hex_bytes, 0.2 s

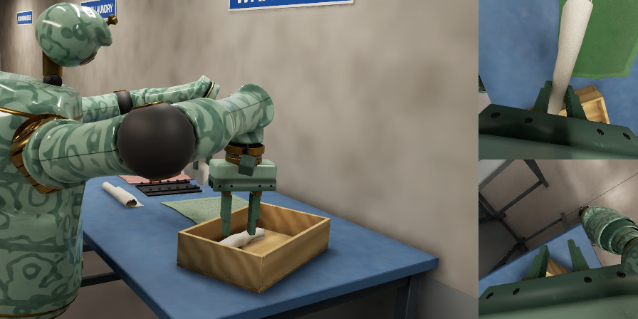R 18 297 872, -1 100 0, -96 0 -28, 36. L -88 310 1443, 1 100 0, 94 -1 34, 26. Base. Camera 496, 1 20 98, 100 -6 0

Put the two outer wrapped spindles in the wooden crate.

800800800800800800AB96F885C8208047FA904FFF800800800
